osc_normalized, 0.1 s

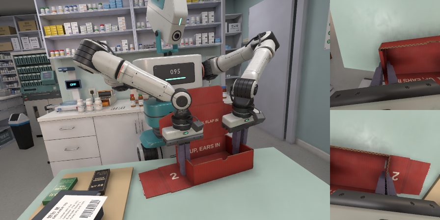R 414 -98 875, -4 0 -100, -1 -100 0, 3. L 418 128 895, -21 10 -97, -1 -100 -9, 14. Base. Camera 938 -318 1242, -92 29 -24, 32 94 -9

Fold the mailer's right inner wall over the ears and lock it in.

[0.000, 0.000, 0.000, 0.000, 0.000, 0.000, 1.00, -0.001, 0.004, -0.008, 0.078, -0.005, -0.002, 0.89, 0.000, 0.000, 0.000]
